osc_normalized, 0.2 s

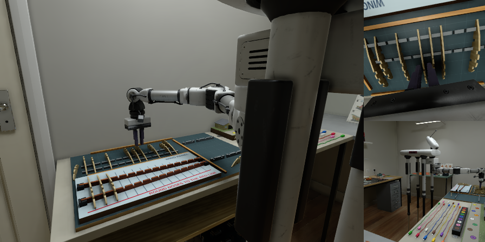R 847 77 73, 0 0 -100, -8 100 0, 16. Base. Camera -5 346 388, 84 -49 -24, -51 -86 0

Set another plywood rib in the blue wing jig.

[0.026, -0.018, -0.026, 0.004, 0.011, -0.084, 0.72, 0.000, 0.000, 0.000]
